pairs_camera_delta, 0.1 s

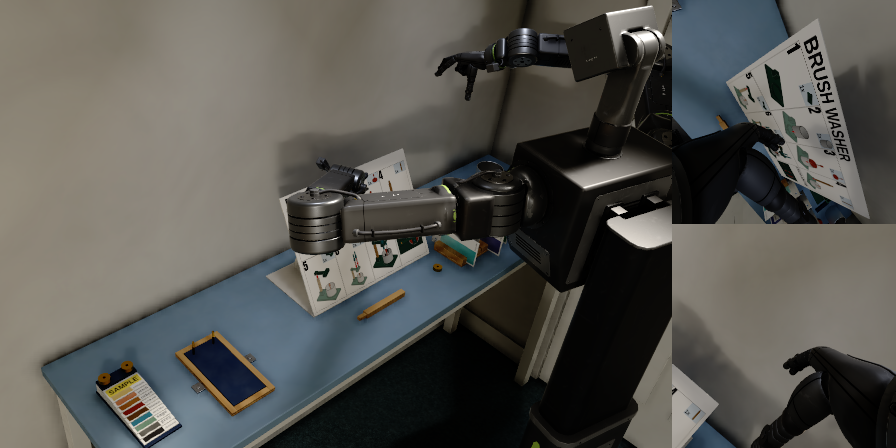R 292 -347 1718, -35 66 66, -66 -68 33, 81, tips 13 -11 103, 20 89 104, 5 90 105, -9 34 55, -18 33 50. L 50 -69 1611, 42 -33 85, 32 -82 -48, 81, tips 13 11 103, 20 -89 104, 5 -90 105, -8 -34 56, -18 -32 50. Base. Camera 1157, 8 -81 -58

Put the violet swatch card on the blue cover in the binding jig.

R: position x=-18 y=+13 z=+18 rotation rx=+11.6 ry=-13.5 rz=+3.2 thumb thumb_x=+0 thumb_y=+0 thumb_z=+0 ring ring_x=+0 ring_y=+0 ring_z=+0 little little_x=+0 little_y=+0 little_z=+0 | L: position x=+0 y=+0 z=+0 thumb thumb_x=+0 thumb_y=+0 thumb_z=+0 index index_x=+0 index_y=+0 index_z=+0 ring ring_x=+0 ring_y=+0 ring_z=+0 little little_x=+0 little_y=+0 little_z=+0 | base forward=+0 left=+0 turn_left=+0.0
